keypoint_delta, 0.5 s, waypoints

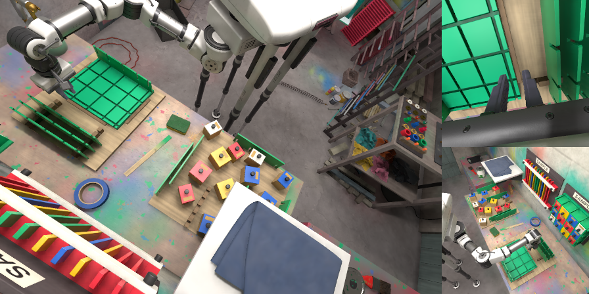R -412 731 454, 0 100 1, -51 0 -86, 23. Base. Camera 1753, 21 91 36, 97 -22 0

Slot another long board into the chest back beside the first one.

R461502437500500497500499497 B500500500
